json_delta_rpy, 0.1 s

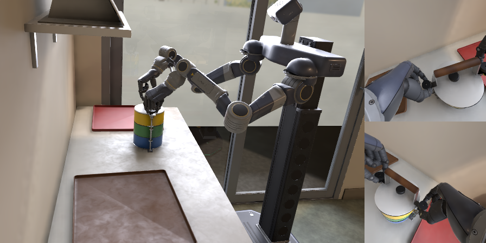R 614 -169 197, -4 25 -97, 99 13 -1, 11, tips 15 29 124, 15 67 125, 6 43 68, -10 40 61, -21 40 55. L 620 0 198, 2 -25 -97, -99 -13 1, 11, tips 16 -28 124, 15 -65 125, 7 -43 69, -10 -40 61, -21 -40 56. Base. Camera 888 1340 706, -27 -89 -37, -96 26 9

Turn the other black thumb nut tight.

{"right": {"position": {"x": -0.1, "y": 0.3, "z": 0.2}, "rotation": {"roll": 0.0, "pitch": 0.0, "yaw": -10.4}, "grip": 0.00, "thumb": {"thumb_x": 0.0, "thumb_y": 0.9, "thumb_z": 0.0}, "index": {"index_x": 0.8, "index_y": -2.1, "index_z": -0.7}, "little": {"little_x": 0.0, "little_y": 0.4, "little_z": -1.1}}, "left": {"rotation": {"roll": 0.0, "pitch": 0.0, "yaw": -10.4}, "grip": 0.00, "little": {"little_x": -0.3, "little_y": -0.2, "little_z": -1.3}}}
